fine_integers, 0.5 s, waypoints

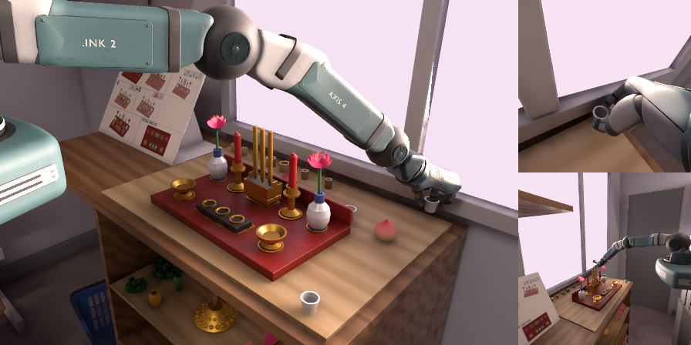R 712 -478 58, 49 11 -86, 34 -94 7, 11, tips 15 29 124, 15 66 125, 7 44 64. Base. Camera -196 -553 509, 80 43 -42, 48 -88 1
71226,-47818,5814,-29603,-5424,-8091,1066,1536,2894,12402,1512,6570,12522,651,4350,6403,0,0,0

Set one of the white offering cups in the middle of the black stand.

61929,-45237,7771,-29804,-4616,-8127,0,1607,3620,12233,1608,5849,12350,651,4452,6319,-4,0,2
